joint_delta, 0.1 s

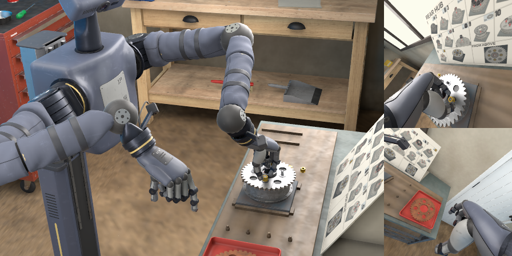R joints 119 81 -101 127 77 -76 48, 460 -323 1102, 0 0 -100, 100 0 0, 56, tips 15 -1 125, 15 95 126, 6 44 74, -10 40 65, -22 39 59. L joints 104 6 -113 88 80 -95 136, 553 40 973, 0 -1 -100, -55 -83 1, 9, tips 15 -30 124, 15 -64 125, 7 -43 72, -10 -40 62, -22 -39 56. Torso joints 698. Base. Camera 939 -1208 1826, -38 79 -48, 91 42 -4

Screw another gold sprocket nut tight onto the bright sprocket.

R501499501500501499501501i500500500m500500499r500500500l501500500 L481455504397585427619501t500500500i500501500m499500502r500500501l500500501 B500500500
